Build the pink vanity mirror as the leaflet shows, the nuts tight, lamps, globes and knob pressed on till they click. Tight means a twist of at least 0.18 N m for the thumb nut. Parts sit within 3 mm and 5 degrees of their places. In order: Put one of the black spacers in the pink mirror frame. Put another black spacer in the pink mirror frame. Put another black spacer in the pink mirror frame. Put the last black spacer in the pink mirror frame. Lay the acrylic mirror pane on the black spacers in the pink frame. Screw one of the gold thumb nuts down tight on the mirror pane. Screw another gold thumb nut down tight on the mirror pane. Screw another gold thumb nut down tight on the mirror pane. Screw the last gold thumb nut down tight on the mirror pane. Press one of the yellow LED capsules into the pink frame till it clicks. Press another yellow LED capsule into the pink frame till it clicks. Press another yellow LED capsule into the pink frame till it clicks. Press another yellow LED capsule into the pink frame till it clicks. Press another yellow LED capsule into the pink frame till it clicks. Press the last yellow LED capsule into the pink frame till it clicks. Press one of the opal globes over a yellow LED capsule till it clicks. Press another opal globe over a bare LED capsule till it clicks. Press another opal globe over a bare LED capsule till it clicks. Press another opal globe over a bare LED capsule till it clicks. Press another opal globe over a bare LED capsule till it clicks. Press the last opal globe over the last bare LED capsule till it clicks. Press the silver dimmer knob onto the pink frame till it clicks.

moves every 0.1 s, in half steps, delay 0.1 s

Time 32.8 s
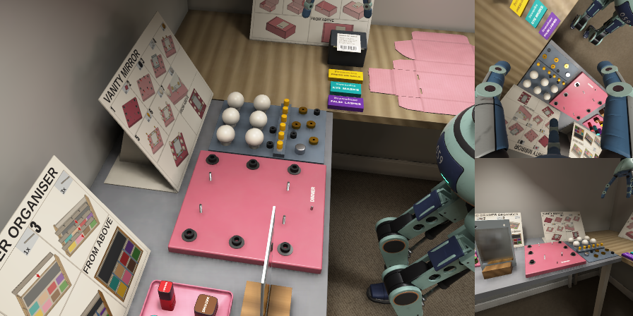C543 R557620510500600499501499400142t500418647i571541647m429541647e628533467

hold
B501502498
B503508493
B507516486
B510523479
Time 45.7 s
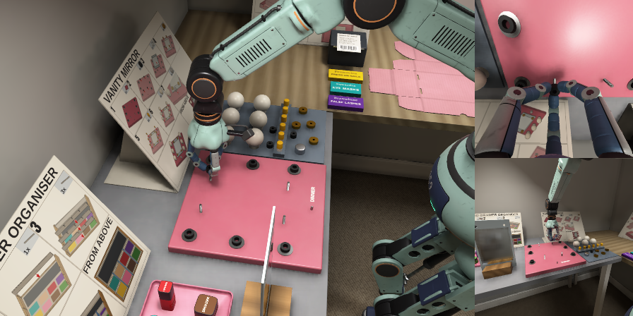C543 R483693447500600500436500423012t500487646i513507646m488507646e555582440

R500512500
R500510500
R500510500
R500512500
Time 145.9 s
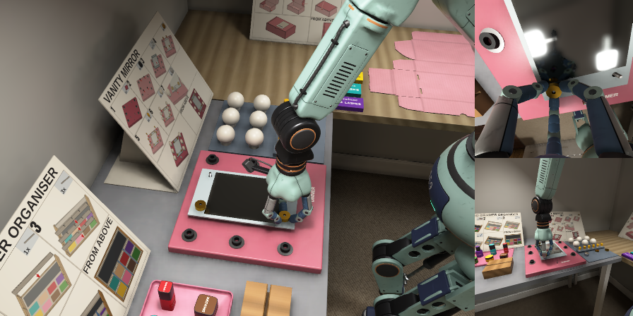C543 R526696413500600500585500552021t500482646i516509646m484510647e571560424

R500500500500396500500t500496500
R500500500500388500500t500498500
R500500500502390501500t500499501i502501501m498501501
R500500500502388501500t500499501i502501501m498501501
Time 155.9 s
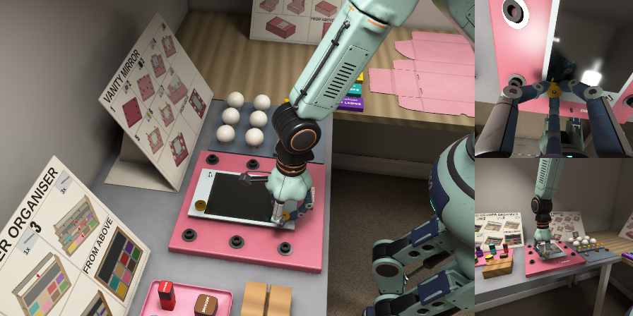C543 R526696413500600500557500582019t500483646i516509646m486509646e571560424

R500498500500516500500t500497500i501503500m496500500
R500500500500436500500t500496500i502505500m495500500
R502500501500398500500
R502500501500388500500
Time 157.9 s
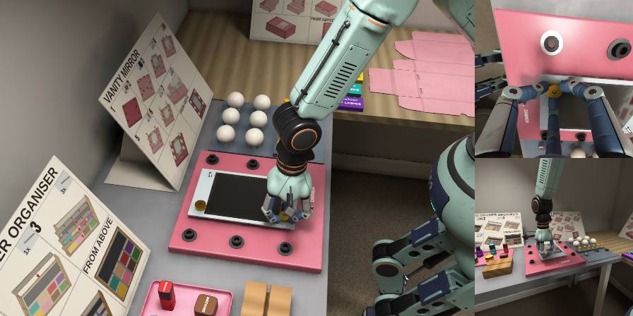C543 R526696413500600500419500559018t500483646i515509646m485508645e571560424

R498498499500544500500i466482473
R498498499500544500500i466483473
R498498499500544500500
R498498499500544500500
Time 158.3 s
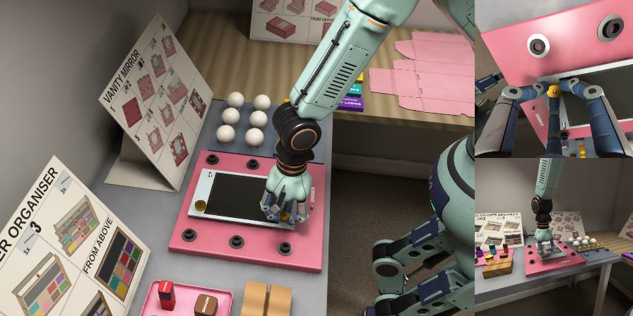C543 R526696413500600500442500581018t500483645i517507646m487510645e571560424

R498498499500544500500i464486473m528479476
R500498500500542500500i464489474m528477475
R500498500499542502500t500520489i469494482m521478482
R500498500499544502500t500518490i470497483m519477484
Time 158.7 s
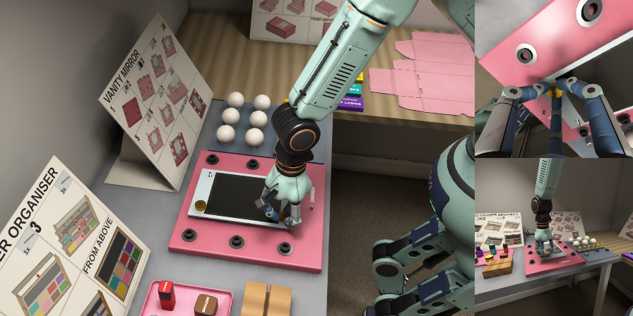C543 R526696413500600500471500596017t500484645i517503645m489513645e571560424

R502498501500542500500t500521488i467496480m521475480
R502498501500544500500t501523486i464494476m524473477
R502498501500542500500t501524485i462494475m525472475
R502498501500530500500t501524485i462495475m525471475
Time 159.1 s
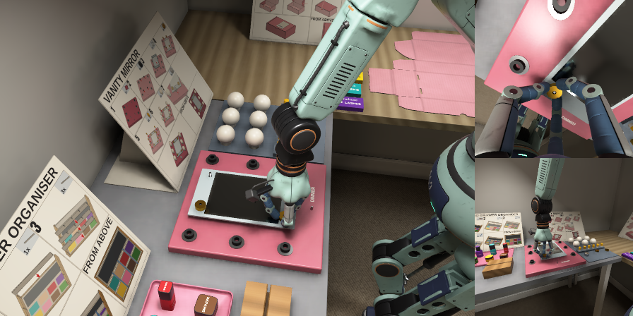C543 R526696413500600500503500600017t500484645i517503645m488513645e571560424

R502498501500520500500t501524485i462496475m525470474
R502498501500516500500t501524485i461497475m524469475
R502498501500516500500
R502498501500516500500t501524485i461499475m523468475
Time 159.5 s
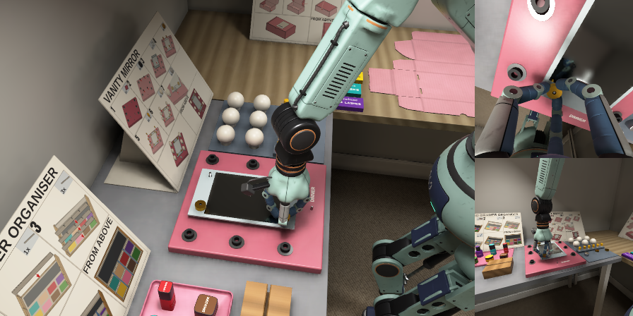C543 R525696413500600500521500598017t500484645i516503645m488513645e571560424

R502498501500516500500
R500500500500498500500t501524485i460500475m522467474
Rt501524485i460501475m522466474
R502500501500498500500t501524485
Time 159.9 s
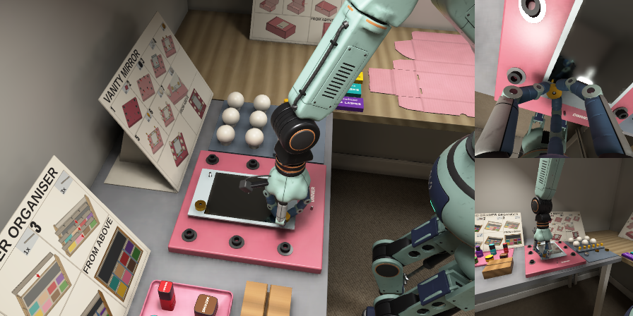C543 R525696413500600500527500596017t500484645i515503645m487513645e570560424

Rt501524485i461501475
Rt501524485m524466473
Rt501521488i465496478m526472476
Rt501509496i484498493m512489493
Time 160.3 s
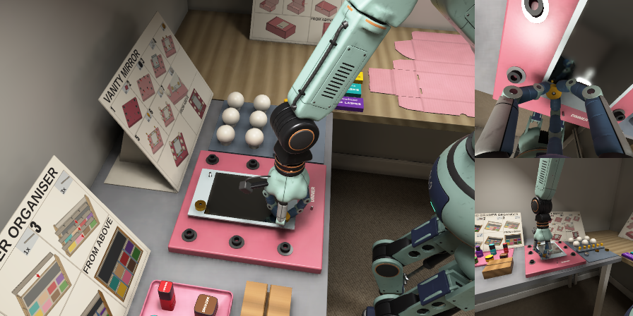C543 R525696413500600500525500597017t500485645i514505645m485512646e570560424

Rt500499500i501500500m500501500
Rt500497500i502501500m498501500
Rt500496500i503503500m496502500
Rt500494500i505506500m494501500
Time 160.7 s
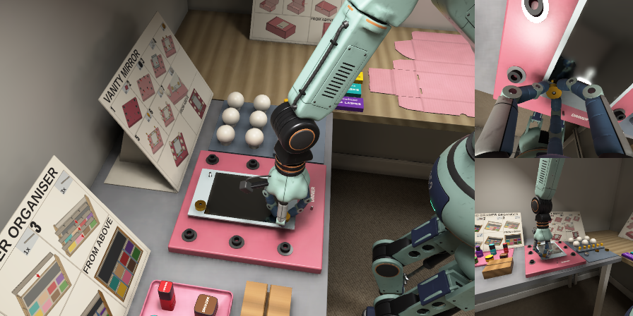C543 R525696413500600500526500597021t500482645i517505646m485514646e570560424

Rt500493501i505508501m492500501
Rt500496501i505508501m492499501
R500500500t500498501i504507501m493499501
R500488500i503505501
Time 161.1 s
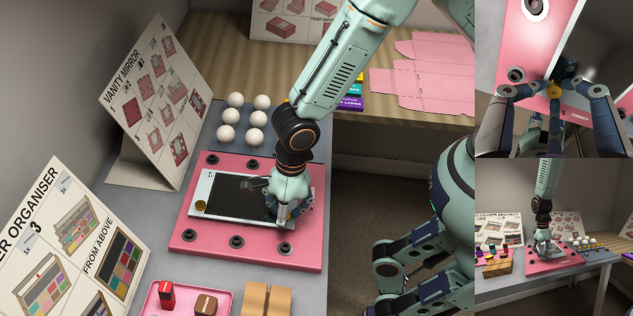C543 R526696413500600500526500597033t500475646i521511646m479513646e571560424

R500470500i501502501m499499501
R503454516500492500500t500503499i496497499m504499499
R507448539500480500500t500501500i499497500m502500500
R514460569500466500500t500504499i495496498m506498498
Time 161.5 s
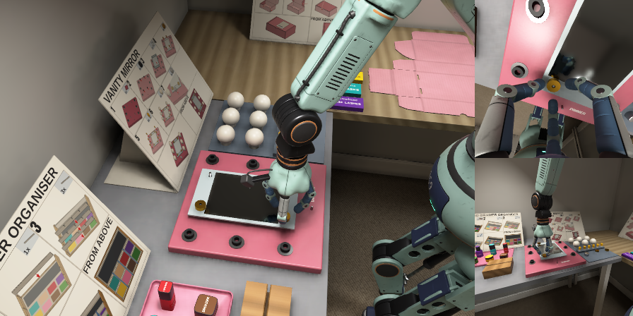C543 R526690414500600500524500597037t500475646i523515647m476512647e574556425

R520480592500456500500t500499501i500499501m501500501
R521494603501450498500
R520498605503450499500i501500501
R522502605503450499500
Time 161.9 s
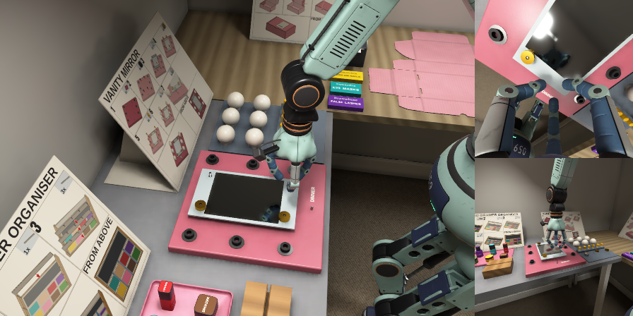C543 R530685432500600499493501600032t500477647i521512647m479512646e580551434

R522504605501448498500
R523506604500448500500
R522508605502448501500
R521508603503448499500
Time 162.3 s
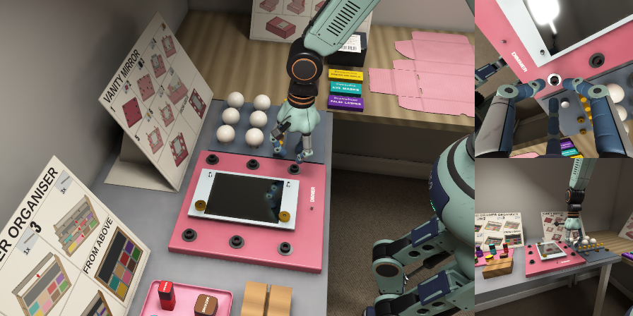C543 R535685455500600499456501590033t500476647i522512647m478512647e581550445

R521510603503448499500
R522512605502448501500
R522512605502448501500
R522512605503448499500
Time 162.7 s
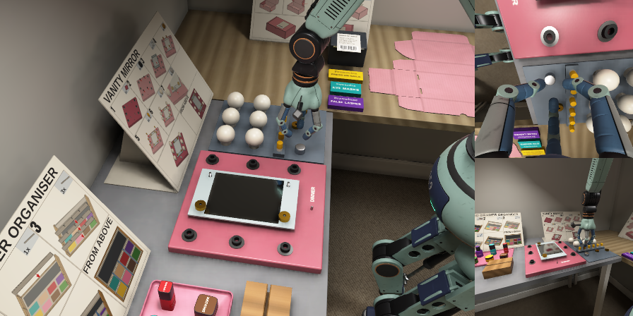C543 R539688478500600499425500566033t500476647i522512647m478512647e582553456

R521514603503450499500
R522516605503448499500
R521518601501448498500
R520520594500448500500
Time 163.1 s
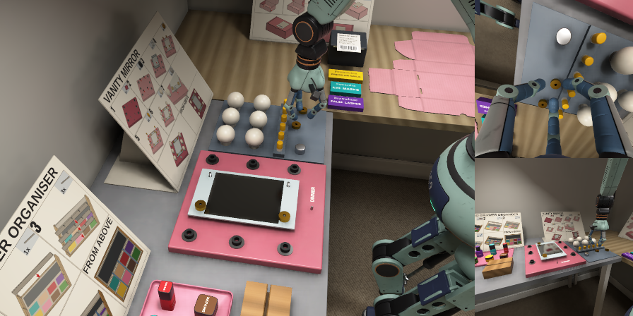C543 R544690501500600500406500533033t500476647i522512647m478512647e582557468

R517522583502450501500
R512520562502458501500
R509516535503468499500
R505510517503482499500
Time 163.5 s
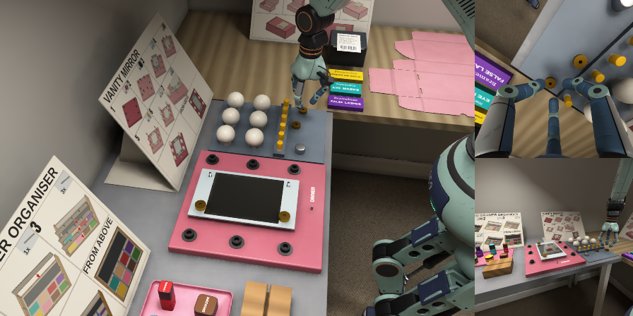C543 R548695519500600499400499497033t500476647i522512647m478512647e583564479

R501504504
hold
R501500498500500500500
R500500500
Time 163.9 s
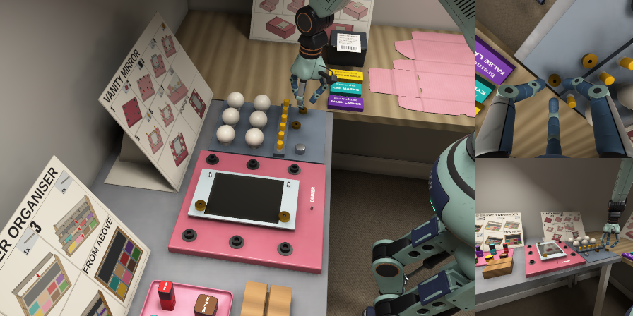C543 R548696521500600500401500489033t500476647i522512647m478512647e582565480

R500502500
R498516499
R499534497
R499536497
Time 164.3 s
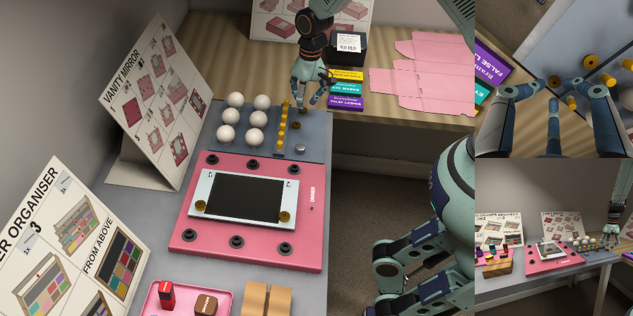C543 R548699521500600500401500489033t500476647i522512647m478512647e582566480

R498530499t500504500i496498500m504498500
R500518500t500506500i495497500m505497500
R500508500i495497500m505497500
R500502500t500506500i495497500m505497500
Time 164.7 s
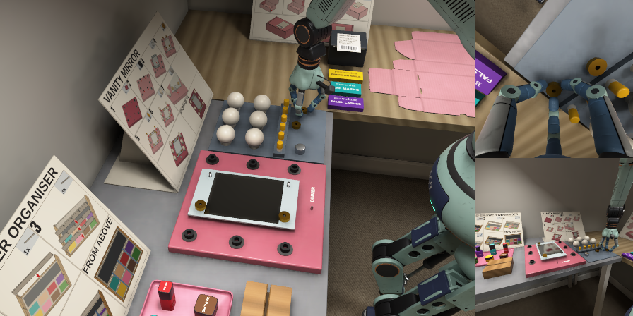C543 R548704520500600500401500489026t500480647i518510647m481510647e580570482

Rt500501500i495497500m506497500
Rt500502499i498499499m502499499
Rt500505498i494497497m506497497
R500502500t500509496i490495494m510495494
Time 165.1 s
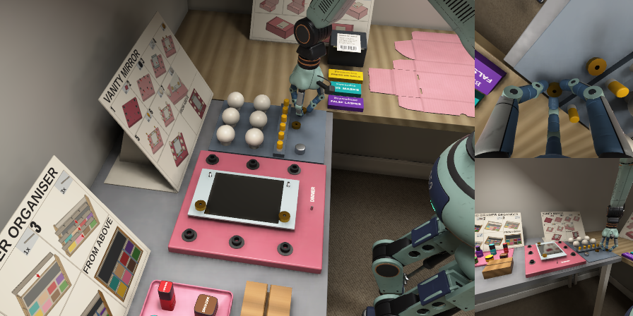C543 R548704520500600500401500489022t500481647i517510648m484509648e580570482

R500488500t500510495i487493493m512493493
R499472496500498500500
R495458477500484500500t500509496i488493494m511494494
R490452452500466500500
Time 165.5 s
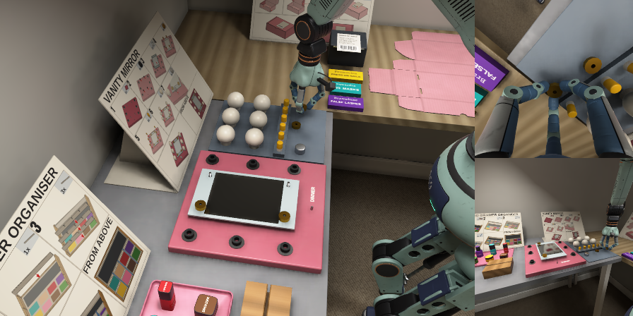C543 R548700519500600500401500487019t500483646i516509646m484508646e581568481

R483454428500442500500
R481462410500420500500
R480474406500414500500
R479480405500412500500
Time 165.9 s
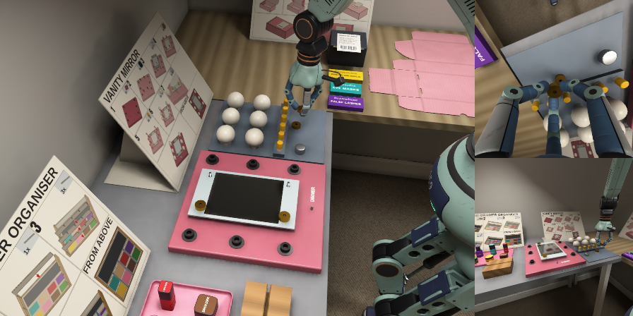C543 R544691503499600500418500442020t500483646i516509646m484508646e582559471

R477484403499410497500
R478488401499408497500
R478492401498410499500
R479492399498410499500
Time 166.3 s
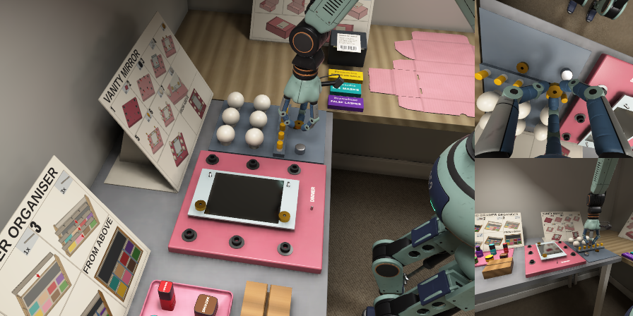C543 R540688482500600501474501404020t500483646i516509646m484508646e582554459

R478496401500412500500
R478498401499410502500
R479500403498412499500
R480502402498410499500
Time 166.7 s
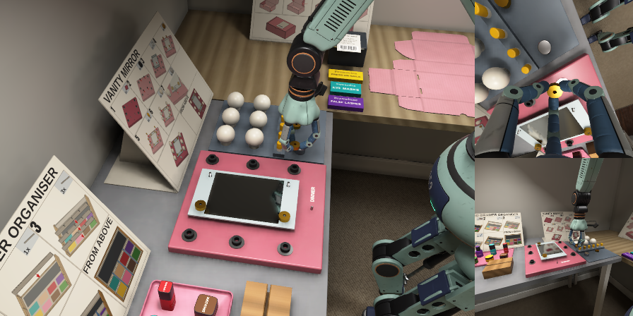C543 R535687460500600501540501408020t500483646i516509646m484508646e580552448

R480508408498410499500
R482512419498412499500
R489512443498426499500
R493512466499446502500
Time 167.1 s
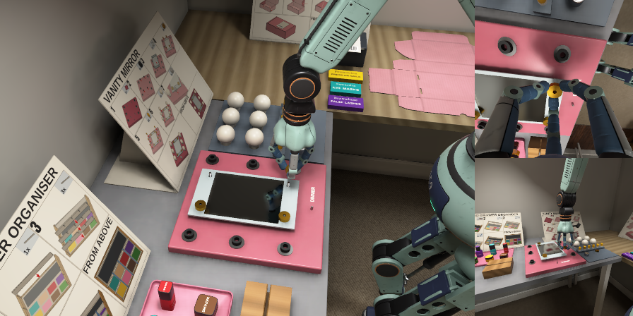C543 R531689441500600500588500453020t500483646i516509646m484508646e577553439

R496510486499470502500
hold
R500500500498498499500
R500500500
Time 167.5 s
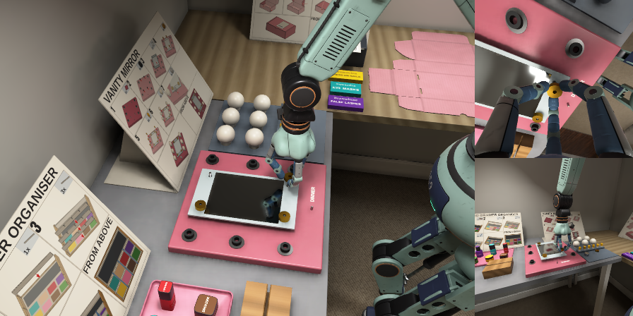C543 R530691438500600500596500471020t500483646i516509646m484508646e576554437

hold
Ri489492494m512495494
R499502502
R499504504
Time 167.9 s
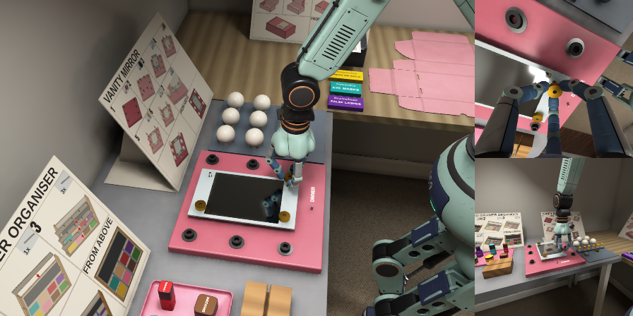C543 R530691438500600500596500471019t500483646i516509646m485509646e576554437

R497506501
R498508499
R500510500
R502510501i488494494m510494495
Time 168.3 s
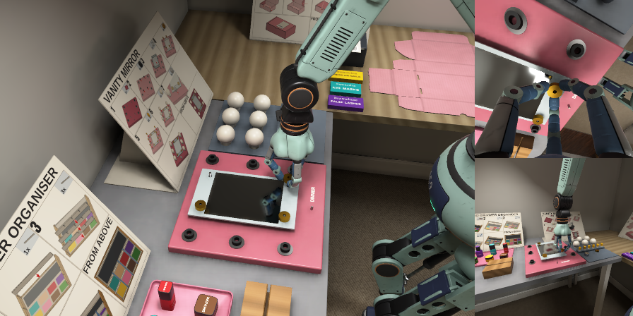C543 R530692439500600500596500471019t500483646i517508646m485509646e575555437

R500510500
R500508500
R500508500
R500508500
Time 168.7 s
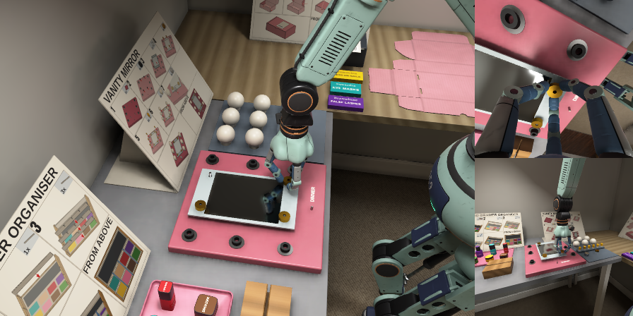C543 R530694439500600500596500471020t500483646i517509646m485509646e573557437

R500506500
hold
hold
R500502500500546500500t500510496i486492493m513492493
R499502502500592500500t500515492i479488487m520488488
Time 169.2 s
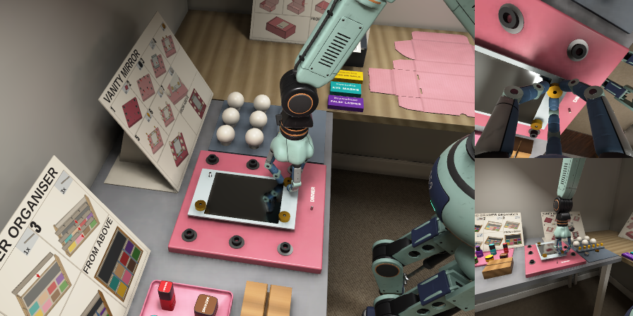C543 R530695439500600500596500471019t500483646i516509646m485509646e573557437

R501502503500608500500t500516492i477489487m521487487
R502502501500610500500t500516492
R502502501500610500500m521486487
R502502501500612500500
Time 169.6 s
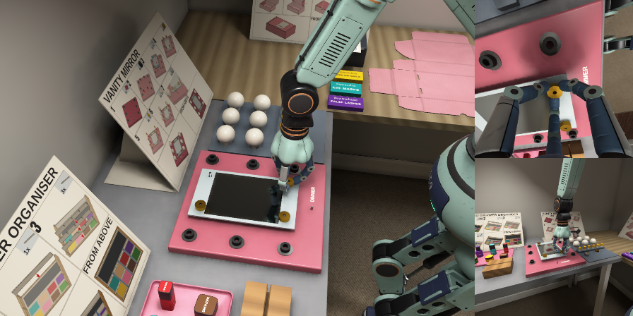C543 R530695439500600500550500414018t500484646i516508646m485510646e573557437

R500502500500610500500
R500502500500610500500
R501502498500610500500
R501502498499610502500i477491487m520485487
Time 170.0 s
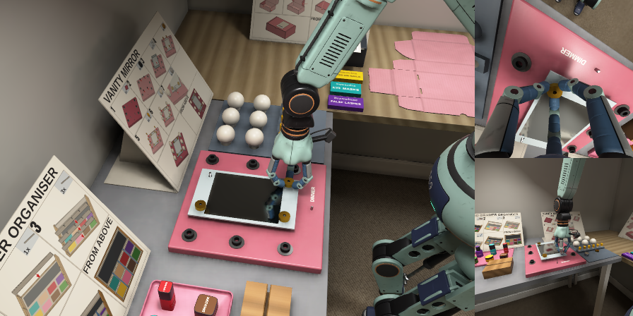C543 R530695439500600500469500405018t500484646i516507646m485510646e573557437

R501502498499612502500
R501502498498610499500
R501502498498610499500
R501502498500610500500
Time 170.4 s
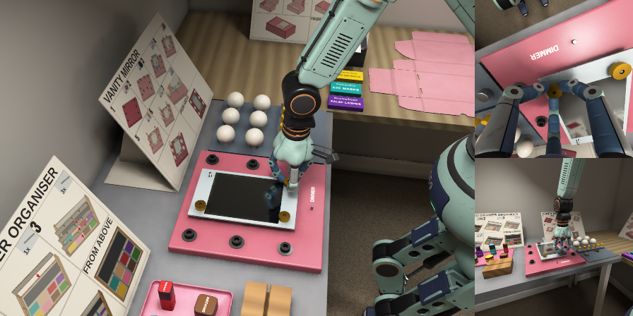C543 R531695439500600500409500459018t500484646i516508646m484509646e573557437

R499502497500610500500
R499502497499608502500
R498502499499612502500
R498502499498610499500
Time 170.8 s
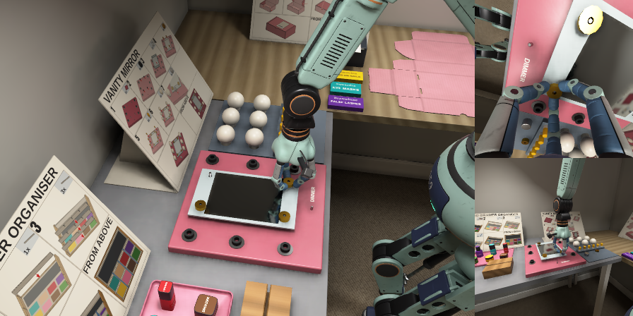C543 R530695438500600500408500540018t500484646i515508646m484509646e573557437

R498502499498610499500i477492488
R498502499499608502500
R498502499499612502500
R498502499500610500500
